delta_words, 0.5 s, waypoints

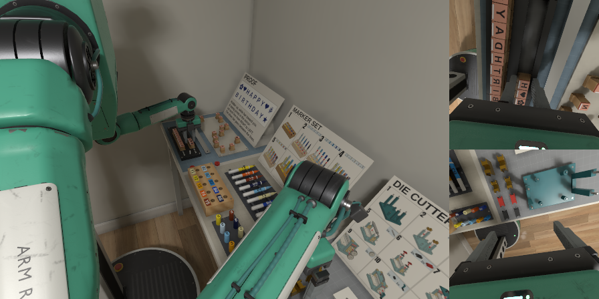R 136 474 264, 0 100 0, 34 0 -94, 110. L -169 710 1052, 0 100 1, 92 0 38, 29. Base. Camera 740, 1 59 81, 100 -1 0

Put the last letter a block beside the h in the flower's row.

R away 1 L up 25 tipaway 0 B500500500
